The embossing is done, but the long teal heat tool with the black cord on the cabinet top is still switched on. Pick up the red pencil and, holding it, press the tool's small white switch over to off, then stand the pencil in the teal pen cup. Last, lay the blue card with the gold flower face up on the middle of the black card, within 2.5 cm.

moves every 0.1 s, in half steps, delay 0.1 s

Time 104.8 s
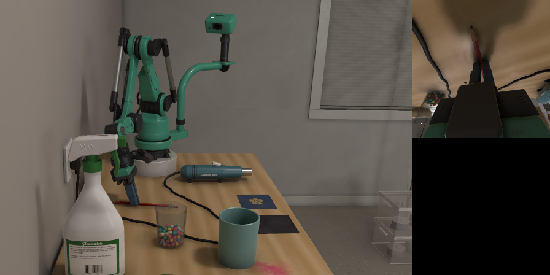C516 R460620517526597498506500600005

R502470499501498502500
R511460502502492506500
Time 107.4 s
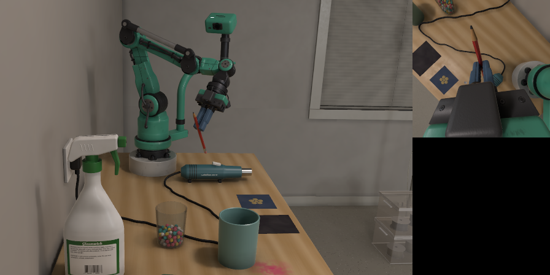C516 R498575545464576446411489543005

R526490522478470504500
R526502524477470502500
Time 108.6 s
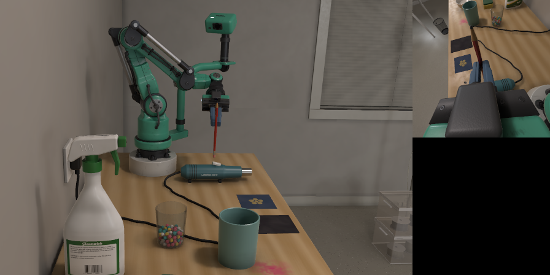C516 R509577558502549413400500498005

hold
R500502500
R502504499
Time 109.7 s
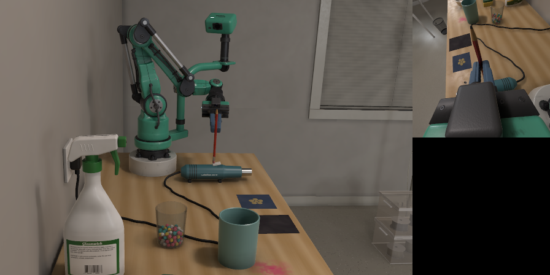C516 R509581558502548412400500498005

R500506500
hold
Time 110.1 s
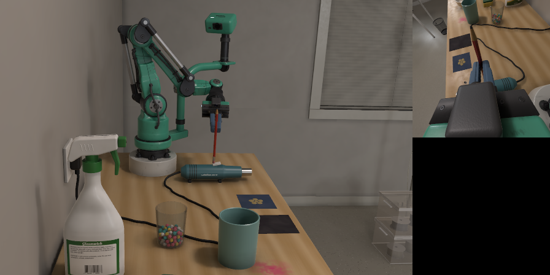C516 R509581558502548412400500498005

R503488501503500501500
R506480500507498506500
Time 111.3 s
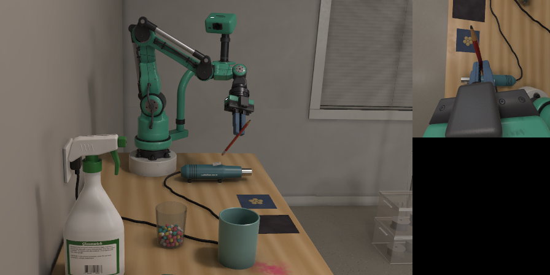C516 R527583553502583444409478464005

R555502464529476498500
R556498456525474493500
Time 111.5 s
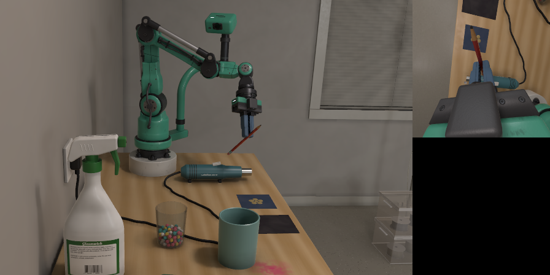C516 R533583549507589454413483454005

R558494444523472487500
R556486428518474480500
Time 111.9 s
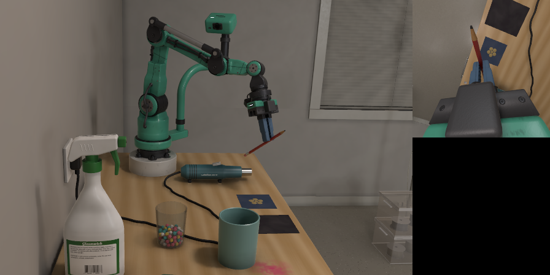C516 R546580534526592471423502436005

R534468402500482470500
R523466395493488471500
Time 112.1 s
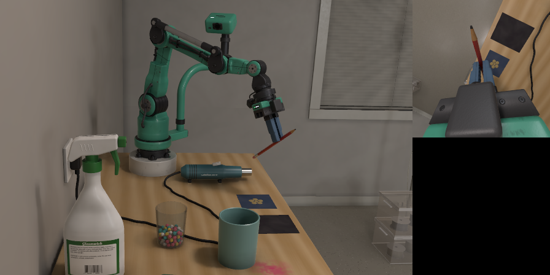C516 R550577523539588474428511431005

R512466395488492473500
R502466392484494474500
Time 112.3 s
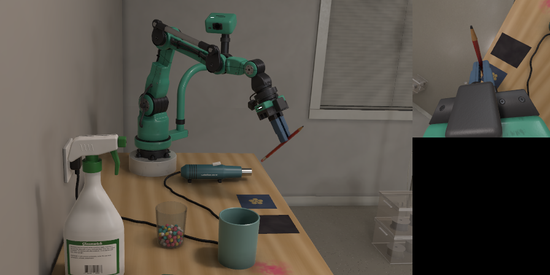C516 R551573511548583472432515428005

R492468392480496475500
R480476394479500478500
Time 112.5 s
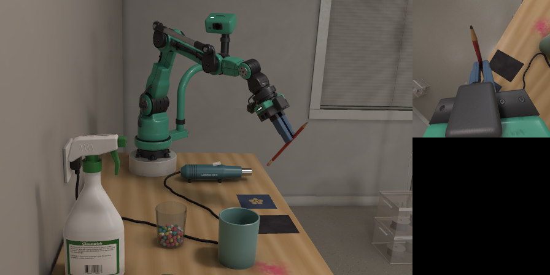C516 R550570500556576467435517426005

R472482391475504479500
R462488393474506482500
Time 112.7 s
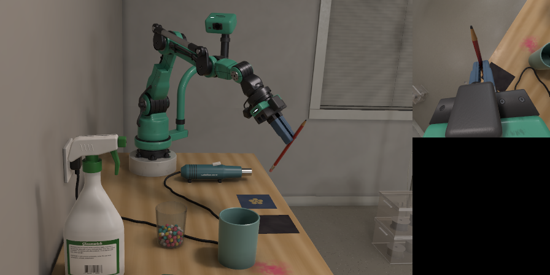C516 R547568487562568460435515425005

R453492398475508484500
R446494401474510486500
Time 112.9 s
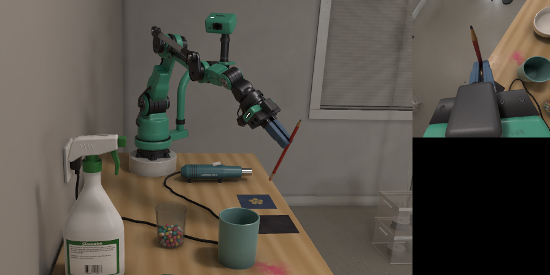C516 R542567476565560452434512426005

R440494407473512491500
R434494414474514493500
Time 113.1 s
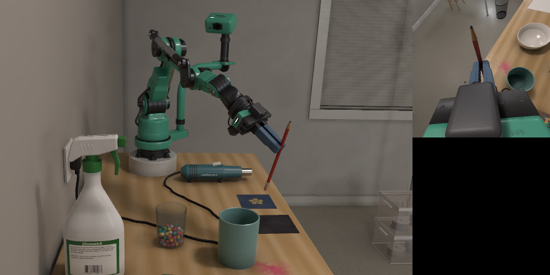C516 R536566465565552444431507428005

R433494423476514494500
R450496446483512496500
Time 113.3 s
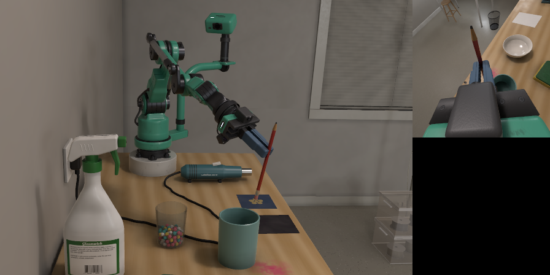C516 R528565457563545436428503431005

R466498466489508498500
R481500484
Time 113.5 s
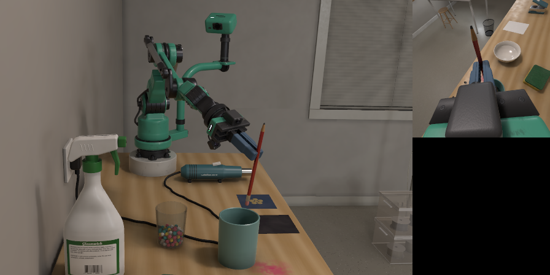C516 R524565453561541432425501433005

R494500496498502501500
hold
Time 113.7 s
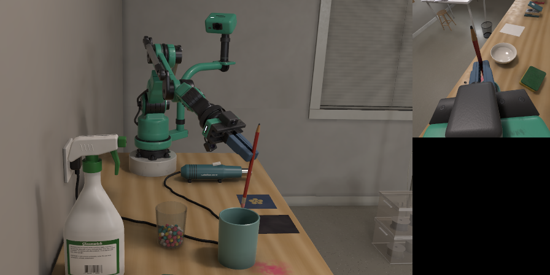C516 R523565452560540431425500434005

hold
R502514499
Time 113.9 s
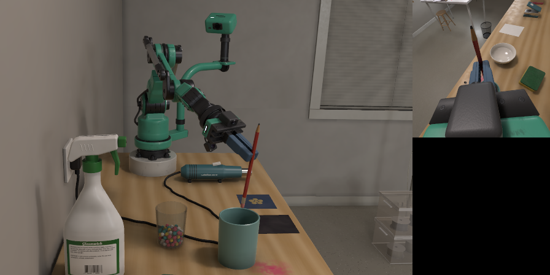C516 R524565452560540431425500434005

R504530499
R503552497
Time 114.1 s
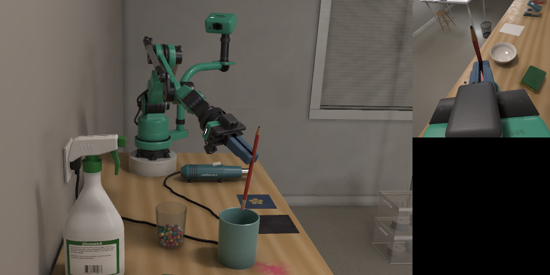C516 R524568452560540431425500434005

R503572497
R503582497
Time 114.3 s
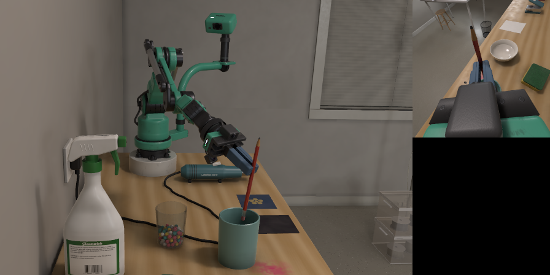C516 R524576451560540431425500434005

R505580496
R503570497
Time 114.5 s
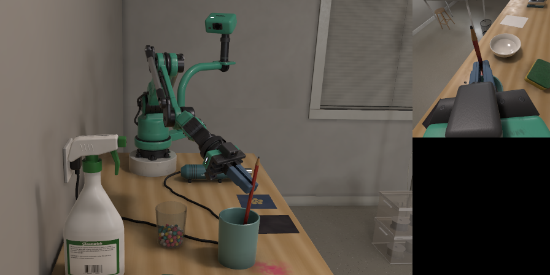C516 R525585451560540431425500434005

R502554499
R500532500
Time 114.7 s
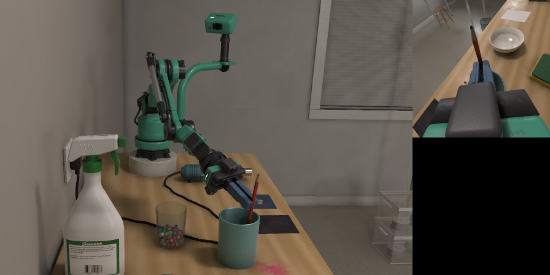C516 R525591451560540431425500434005

R500516500
hold
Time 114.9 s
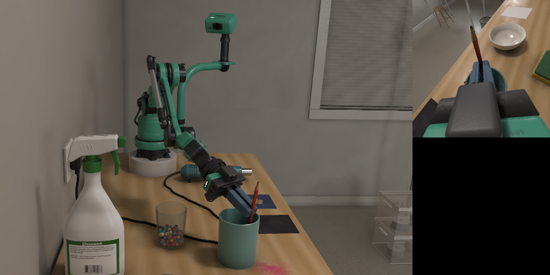C516 R525593451560540431425500434005

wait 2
R500500500500500500519
hold
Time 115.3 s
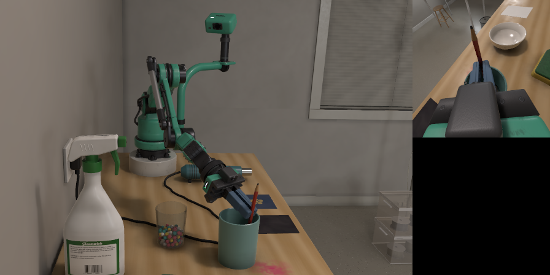C516 R525593451560541431425500434005

hold
hold
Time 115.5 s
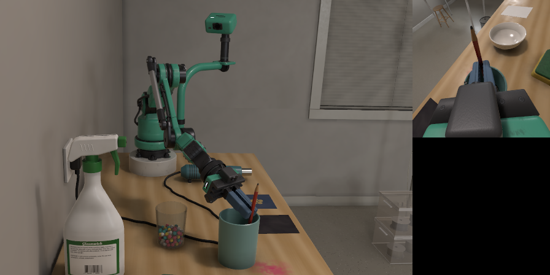C516 R525593451560541431425500434024

hold
hold
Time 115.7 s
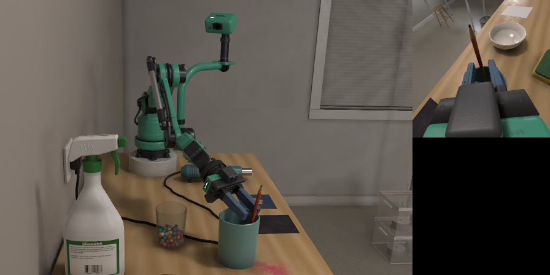C516 R525593451560541431425500434024

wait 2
R495492508
R489482521500498500500
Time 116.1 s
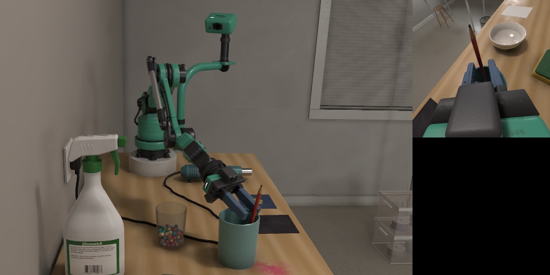C516 R524592451560541431425500434024

R493480537501492504500
R504482552505488509504
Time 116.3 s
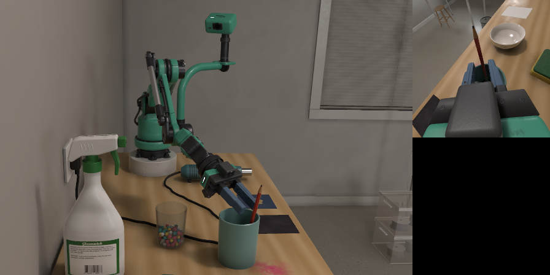C516 R523590455561541433426499432024

R525492566507480514500
R539504571509474518507
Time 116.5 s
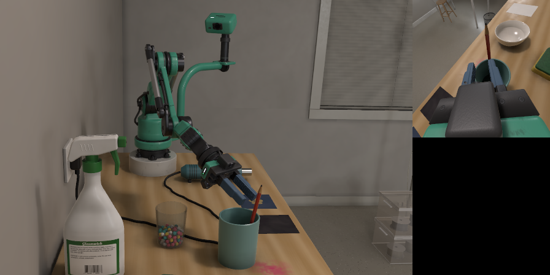C516 R526589462564546438431498427024

R543512576510470520500
R541518574510470520503
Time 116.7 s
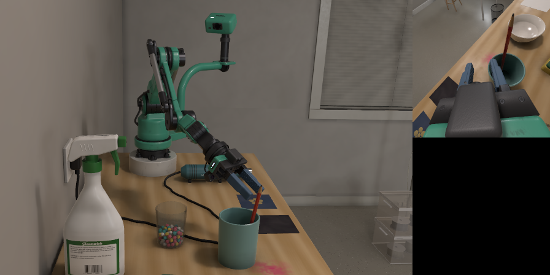C516 R530590471566553447440495420031

R535526577508472522500
R529532577508472522503
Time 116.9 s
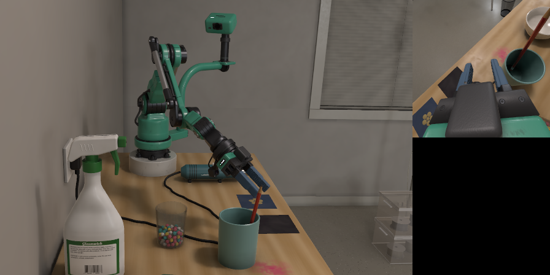C516 R534593479567561456450493414034

R523534579510472522500
R519534578510472522503
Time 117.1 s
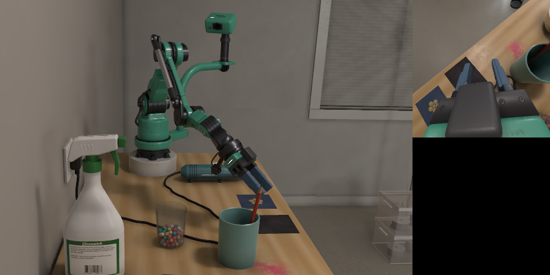C516 R537597488565567466460493409037

R513534581508472522500
R506532579508472522503
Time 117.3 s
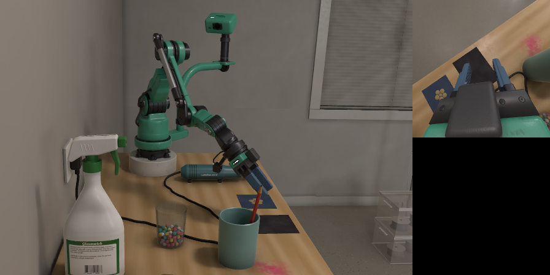C516 R538601497562574475470493405040

R502532580509472524500
R497532578507474525503
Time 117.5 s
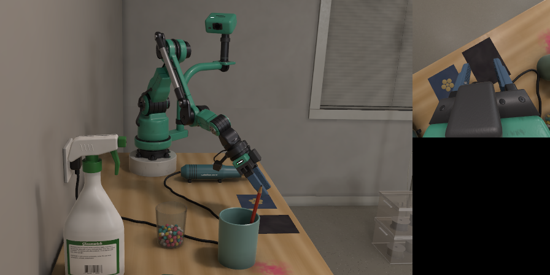C516 R539604506558580484481493402043

R490528576507474525500
R485526574507474525503
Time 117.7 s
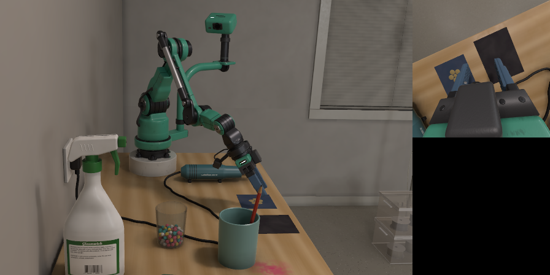C516 R538607514551586491492495401046

R482524573507474525500
R479520563507478523500
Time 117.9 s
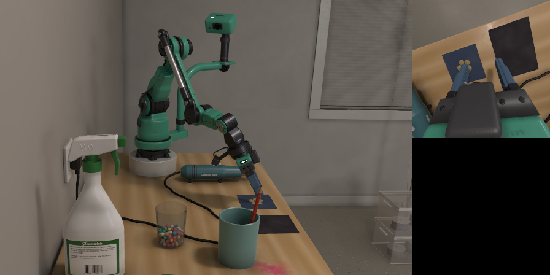C516 R536610522543590498502497400049

R483514547504484518500
R488510530504490511500
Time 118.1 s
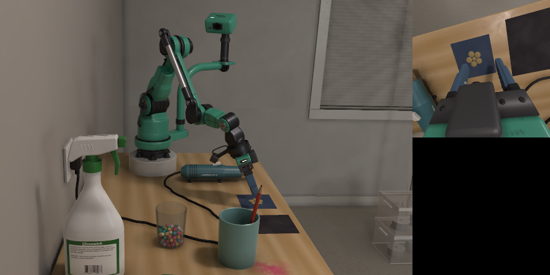C516 R534612528536593502508499400049

R494504513502494506500
R499500503
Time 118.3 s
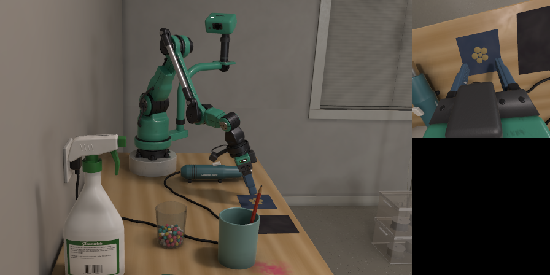C516 R533612530534594504511500401049

R500500500
hold
R500502500
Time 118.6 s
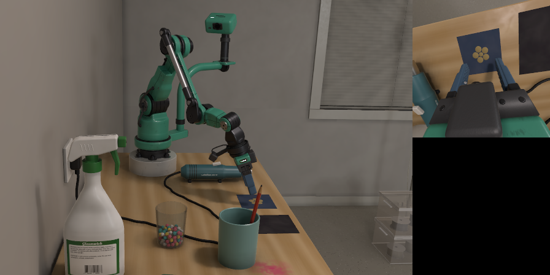C516 R533612530534594504511500401049

R500508500
R502518499
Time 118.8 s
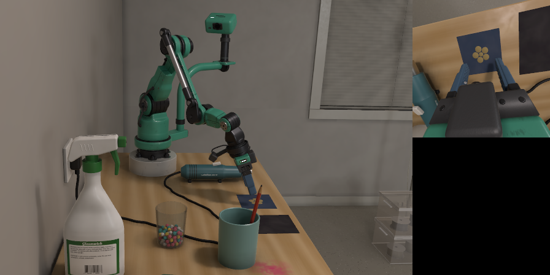C516 R533613530534594504511500401049

R502526499
R500532500
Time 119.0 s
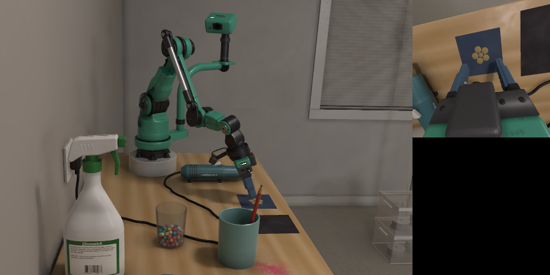C516 R533616530534594504511500401049

R500528500
R500518500
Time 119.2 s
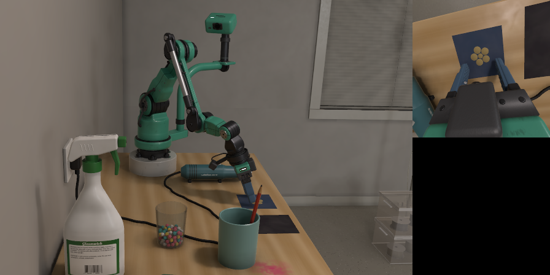C516 R533619530534594504511500401049

R500510500
R500506500
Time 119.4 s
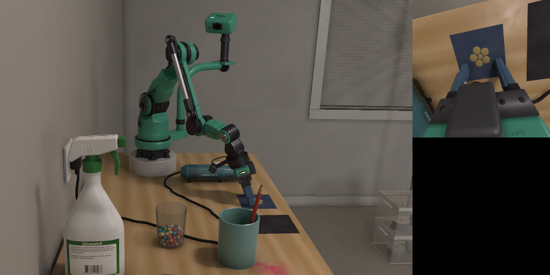C516 R533620530534594504511500401049

R503506501
R507506502
R513506501
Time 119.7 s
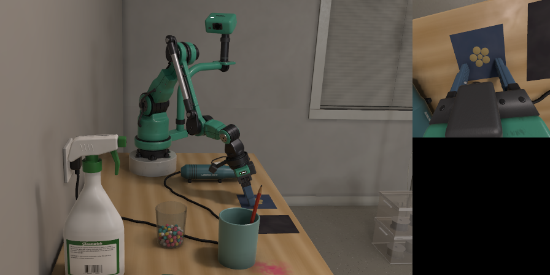C516 R533620530534594504511500401049

R518506502
R520506503
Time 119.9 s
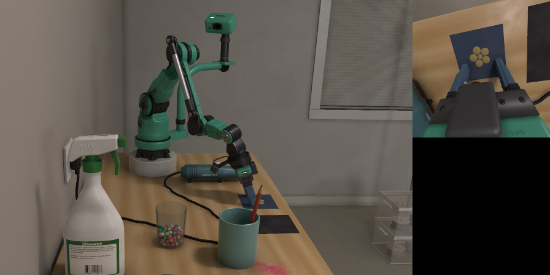C516 R535620530534594504511500401049

R522506502
R524506502
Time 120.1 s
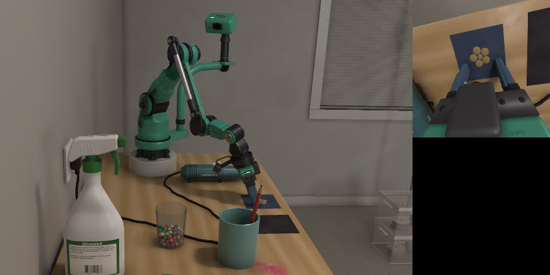C516 R537620530534594504511500401049

R523506504
R522506502
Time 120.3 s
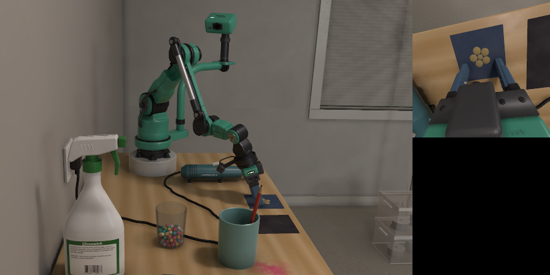C516 R539620530534594504511500401049

R522506502
R522506502
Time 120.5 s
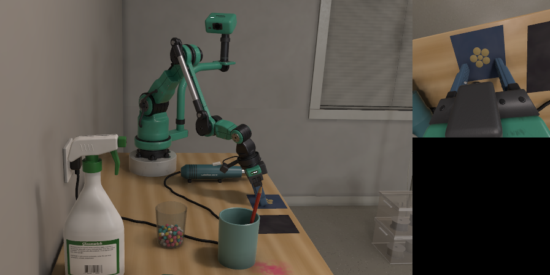C516 R541620531534594504511500401049

R522506502
R522506502
